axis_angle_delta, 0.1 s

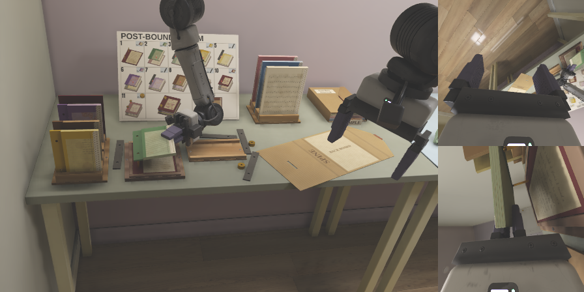R 195 -340 75, 97 -24 -10, -8 10 -99, 9. L 473 183 389, 9 -14 -99, -24 -96 12, 94. Base. Camera 1021 177 693, -77 -33 -54, -45 89 9

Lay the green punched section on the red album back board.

right position: 0.0 0.0 -0.5; gripper: 0.6
left position: 0.0 0.0 0.0
base: 0.0 0.0 0.0
